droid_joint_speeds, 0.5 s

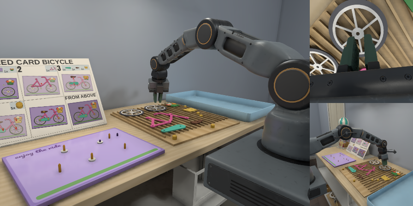R joints 9 60 55 -7 52 27, 701 -124 67, 21 -13 -97, -53 -85 0, 13. Torso joints 465. Base. Camera -81 584 291, 73 -65 -23, -66 -75 2

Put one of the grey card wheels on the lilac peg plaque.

[0.00, 0.03, -0.05, 0.01, 0.02, 0.01, 0.86, 0.000, 0.000, 0.000, 0.000]
